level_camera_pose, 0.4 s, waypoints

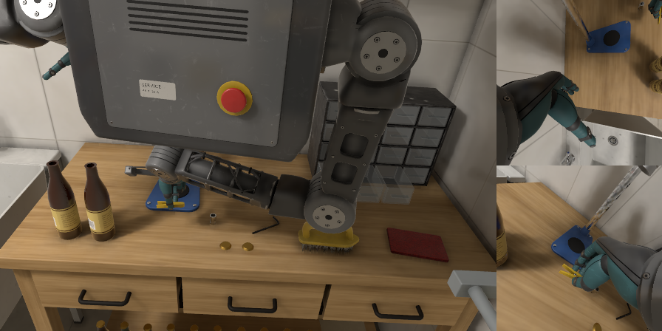R -169 617 792, 0 100 0, -3 0 100, 10, tips 15 33 124, 24 57 126, 6 57 125, -10 41 58. L -483 394 1013, -53 82 -23, -63 -56 -54, 96, tips 15 12 123, 21 -106 124, 4 -106 125, -13 -107 122. Base. Camera 1620, 3 53 85, 100 -6 0
R458654448500600500497500600010t500500500i500500500m500500500r500500500 L379598503447582477437444446096t500500500i500500500m500500500r500500500 B500500500

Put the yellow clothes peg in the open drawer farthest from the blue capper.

R478645455500600500487500599000t501513496i499493498m500495497r500500499
